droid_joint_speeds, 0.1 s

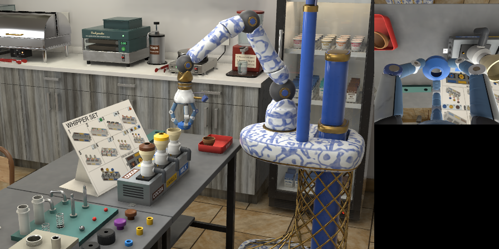R joints -23 22 16 105 -8 53 -17, 419 261 184, 1 1 -100, 51 86 1, 51, tips 0 -34 146, 29 16 146, -29 17 146. Torso joints 539. Base. Camera -369 2273 818, 34 -89 -28, -93 -36 0

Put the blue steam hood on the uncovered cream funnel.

[-0.36, 0.22, 0.07, -0.73, -0.06, 0.53, 0.37, 0.75, 0.000, 0.000, 0.000, 0.000, 0.000, 0.000, 0.000, 0.000, 0.000, 0.000, 0.000, 0.000, 0.00]
